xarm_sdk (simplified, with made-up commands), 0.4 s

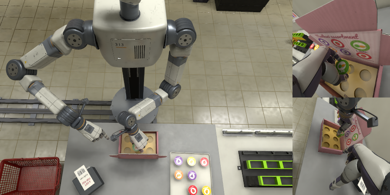R 410 -193 963, 0 0 -100, 50 87 0, 72, tips 15 -12 123, 15 106 124, 6 44 75, -10 40 66, -21 39 60. L 481 10 905, 8 -9 -99, -73 -68 0, 24, tips 15 -20 124, 15 -73 125, 6 -45 63, -10 -43 55, -22 -42 51. Base. Camera 635 17 1987, -38 5 -92, 4 100 4
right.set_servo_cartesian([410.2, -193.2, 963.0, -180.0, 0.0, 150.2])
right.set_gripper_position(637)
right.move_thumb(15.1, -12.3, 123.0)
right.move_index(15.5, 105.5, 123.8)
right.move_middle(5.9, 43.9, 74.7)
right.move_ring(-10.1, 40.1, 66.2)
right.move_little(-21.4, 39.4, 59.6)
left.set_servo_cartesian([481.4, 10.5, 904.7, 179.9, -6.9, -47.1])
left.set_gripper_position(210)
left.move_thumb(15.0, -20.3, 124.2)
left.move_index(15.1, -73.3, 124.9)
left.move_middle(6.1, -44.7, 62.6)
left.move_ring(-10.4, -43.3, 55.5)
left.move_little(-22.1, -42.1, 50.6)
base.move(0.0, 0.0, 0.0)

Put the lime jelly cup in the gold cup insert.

right.set_servo_cartesian([409.8, -193.2, 963.2, -180.1, -0.1, 150.1])
right.set_gripper_position(633)
right.move_thumb(14.9, -12.0, 123.1)
right.move_index(15.7, 105.6, 124.2)
right.move_middle(5.8, 43.0, 75.2)
right.move_ring(-10.1, 40.1, 66.6)
right.move_little(-21.1, 39.5, 59.7)
left.set_servo_cartesian([488.6, -44.6, 884.3, 179.8, -7.1, -47.1])
left.set_gripper_position(73)
left.move_thumb(15.2, -30.9, 121.9)
left.move_index(16.2, -62.5, 122.9)
left.move_middle(6.1, -45.0, 63.3)
left.move_ring(-10.7, -43.6, 55.3)
left.move_little(-21.7, -42.0, 50.5)
